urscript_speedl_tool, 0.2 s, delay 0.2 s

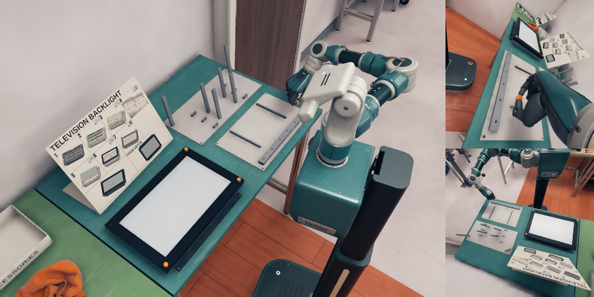R 287 1104 1176, -6 100 -5, -77 -8 -63, 3, tips 18 33 106, 18 58 108, 7 44 67, -10 41 59, -22 41 53. Base. Camera 1205, -1 76 65, 100 1 0

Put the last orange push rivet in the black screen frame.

speedl(in_tool([-0.007, 0.237, 0.021, 0.00, 0.00, 0.00]), a=5)
rq_move(254)
set_thumb([0.000, 0.000, 0.000])
set_index([0.000, 0.000, 0.000])
set_middle([0.000, 0.000, 0.000])
set_ring([0.000, 0.000, 0.000])
set_little([0.000, 0.000, 0.000])
set_base([0.000, 0.000, 0.00])
